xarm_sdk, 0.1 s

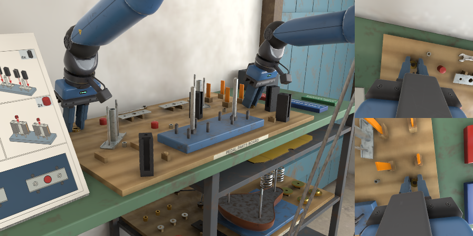R 506 -266 28, 35 0 -94, 0 -100 0, 21. L 664 245 28, 34 0 -94, 0 -100 0, 21. Base. Camera -136 627 311, 70 -64 -30, -67 -74 1
right.set_servo_cartesian([505.9, -265.6, 28.1, 180.0, -20.2, 0.1])
right.set_gripper_position(190)
left.set_servo_cartesian([664.2, 245.2, 28.3, -180.0, -20.0, 0.0])
left.set_gripper_position(191)
base.move(0.0, 0.0, 0.0)

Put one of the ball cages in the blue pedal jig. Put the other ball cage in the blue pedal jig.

right.set_servo_cartesian([506.1, -265.6, 51.7, 180.0, -20.3, 0.1])
right.set_gripper_position(167)
left.set_servo_cartesian([664.4, 245.2, 49.9, -180.0, -20.0, 0.0])
left.set_gripper_position(175)
base.move(0.1, 0.1, 0.0)
